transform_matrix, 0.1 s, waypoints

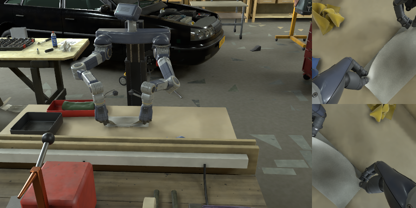R 575 -111 854, -60 -2 -80, 78 20 -59, 0, tips 16 40 125, 23 53 125, 7 52 127, -10 43 56, -22 42 51. L 559 122 852, -60 2 -80, -78 19 60, 0, tips 16 -41 124, 24 -50 126, 6 -48 126, -10 -43 56, -22 -42 51. Base. Camera 2213 287 1744, -90 -5 -43, -5 100 -1
right matrix: -0.168 0.781 -0.602 0.575 0.981 0.195 -0.021 -0.111 0.101 -0.594 -0.798 0.854; gripper: 0.000; thumb: 0.016 0.040 0.125; index: 0.023 0.053 0.125; middle: 0.007 0.052 0.127; ring: -0.010 0.043 0.056; little: -0.022 0.042 0.051
left matrix: -0.164 -0.779 -0.605 0.559 -0.982 0.188 0.025 0.122 0.094 0.598 -0.796 0.852; gripper: 0.000; thumb: 0.016 -0.041 0.124; index: 0.024 -0.050 0.126; middle: 0.006 -0.048 0.126; ring: -0.010 -0.043 0.056; little: -0.022 -0.042 0.051
base: 0.000 0.000 0.000

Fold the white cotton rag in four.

right matrix: -0.178 0.781 -0.599 0.575 0.979 0.199 -0.031 -0.111 0.095 -0.592 -0.800 0.846; thumb: 0.018 0.068 0.112; index: 0.021 0.042 0.120; middle: 0.005 0.036 0.118; little: -0.021 0.042 0.051
left matrix: -0.172 -0.782 -0.599 0.561 -0.981 0.191 0.032 0.122 0.090 0.593 -0.800 0.845; thumb: 0.019 -0.067 0.112; index: 0.019 -0.035 0.119; middle: 0.005 -0.035 0.118; little: -0.021 -0.041 0.052
